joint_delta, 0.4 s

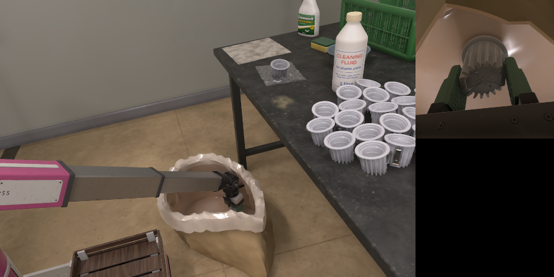R joints -30 55 317 318 0 -50 0, 788 494 65, 8 5 -100, 50 -87 0, 51. Camera 554 -639 1263, 11 83 -55, 97 -22 -14

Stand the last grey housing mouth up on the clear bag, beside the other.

R499509453453495491496490
